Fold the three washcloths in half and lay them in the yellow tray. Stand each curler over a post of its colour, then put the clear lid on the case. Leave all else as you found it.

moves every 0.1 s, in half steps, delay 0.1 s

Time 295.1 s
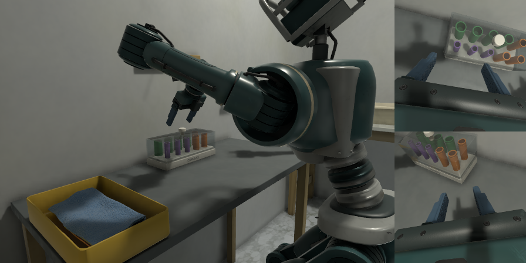C511 R542552540416554505506500600050e663515536 L479537492457582539567500574090e467480407

L486496448
L486498452
L487498458
L488498466500500498500
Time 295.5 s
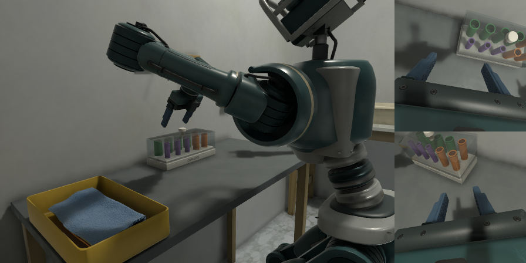C511 R542552540416554505506500600050e663515536 L475536479457582539567500574090e464483392

L489500475e502502468
L492500483
L497500492
hold
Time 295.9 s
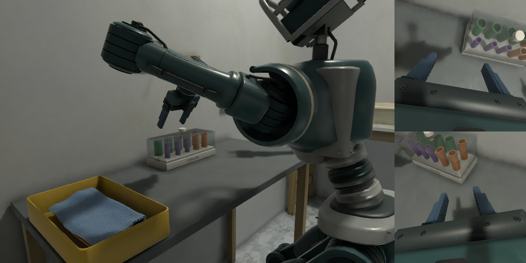C511 R542552540416554505506500600050e663515536 L474536475458582539567499574090e464483387

hold
L500500500
hold
hold
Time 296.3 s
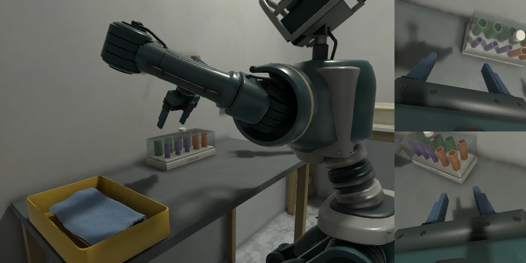C511 R542552540416554505506500600050e663515536 L474536475458582539567500574090e464483387

hold
hold
hold
hold
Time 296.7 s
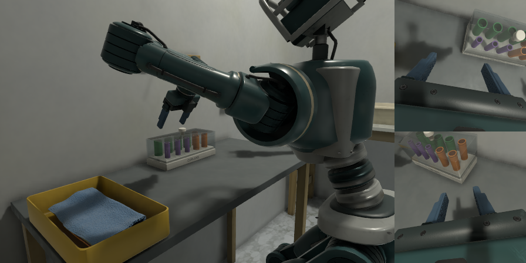C511 R542552540416554505506500600050e663515536 L474536475458582539567500574090e464483387

done
